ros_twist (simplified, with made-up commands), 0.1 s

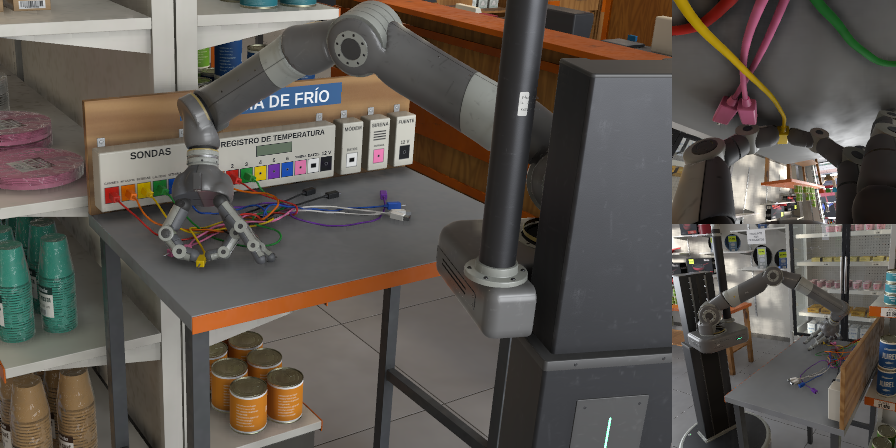R 372 544 9, -49 4 -87, -21 -98 7, 8, tips 0 -18 158, 30 121 160, 0 14 158, -30 110 169. Camera -1175 636 687, 91 -20 -36, -20 -98 4

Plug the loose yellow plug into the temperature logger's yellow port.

twist: {linear: {x: 0.001, y: 0.000, z: 0.000}, angular: {x: 0.00, y: 0.00, z: 0.00}}
gripper: {position: 0.000}
thumb: {thumb_x: 0.000, thumb_y: 0.000, thumb_z: 0.000}
index: {index_x: 0.000, index_y: 0.015, index_z: -0.018}
middle: {middle_x: 0.000, middle_y: 0.000, middle_z: 0.000}
ring: {ring_x: 0.000, ring_y: 0.022, ring_z: -0.020}
